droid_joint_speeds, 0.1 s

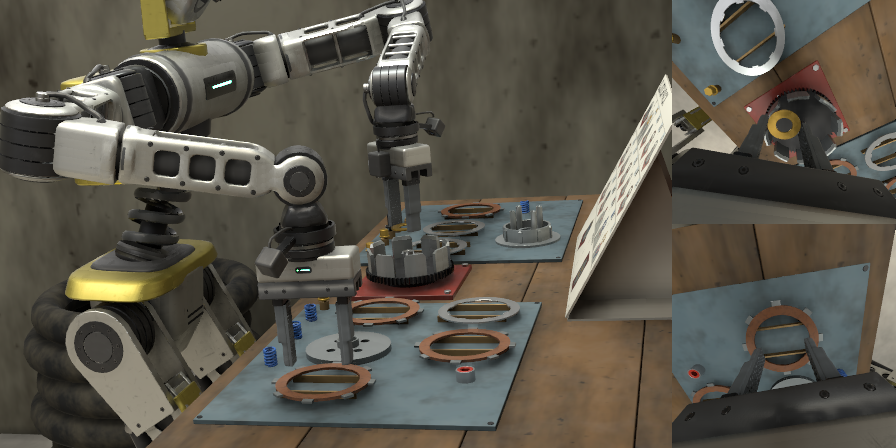R joints 100 82 -114 102 -91 76 -75, 380 -435 45, 0 0 -100, -100 -10 0, 56. L joints 101 23 -107 110 -85 75 -49, 369 43 86, 0 0 -100, 71 -70 0, 43. Torso joints 392. Base. Camera 801 -1585 471, -31 93 -22, 95 29 -10

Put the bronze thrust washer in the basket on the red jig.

[0.00, 0.00, 0.00, 0.00, 0.00, 0.00, 0.00, 0.49, -0.14, -0.40, 0.02, -0.38, -0.03, -0.02, 0.03, 0.63, 0.000, 0.000, 0.000, 0.00]
